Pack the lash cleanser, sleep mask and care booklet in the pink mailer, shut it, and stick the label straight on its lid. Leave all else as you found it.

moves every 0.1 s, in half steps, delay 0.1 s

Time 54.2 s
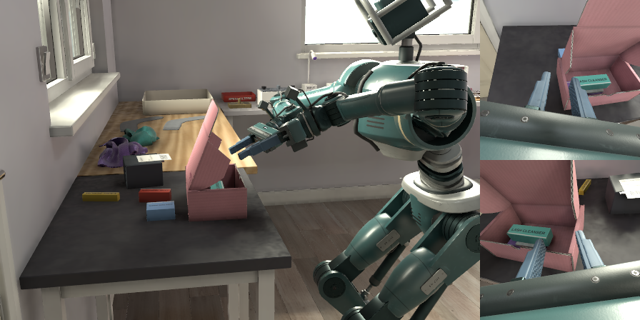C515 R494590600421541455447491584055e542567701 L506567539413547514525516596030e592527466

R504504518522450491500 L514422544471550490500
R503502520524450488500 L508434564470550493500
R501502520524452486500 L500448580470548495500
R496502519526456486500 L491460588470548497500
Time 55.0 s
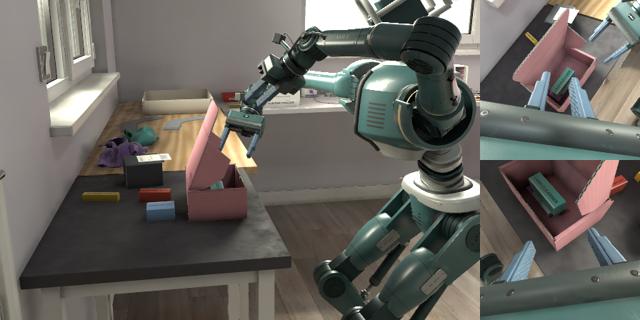C515 R492591607470573438405485528080e544546705 L504545569438566542578545543030e577507485

R459502483531456483500 L453508562473540498500
R453504476531460483500 L458510542477532499500
R454502471527468485500 L474506520488518501500
R459498473520476489500 L489502507
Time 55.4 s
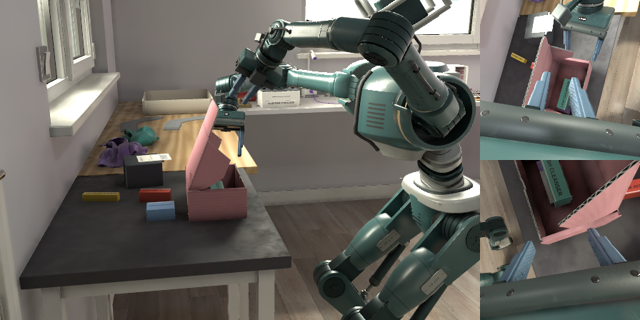C515 R483592604498587451400495496080e530544687 L495547581451575544586550512030e564508495

R474498483511486493500
hold
R498502500502500502500
hold
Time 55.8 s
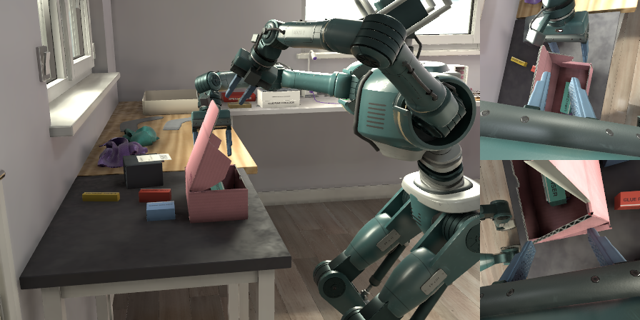C515 R479591601506590458401501487080e527543679 L494547581451575544586550512030e564508495

hold
hold
R498512502e500502502 L484500502501500494500
R498524502e500504502 L468500503501502487500
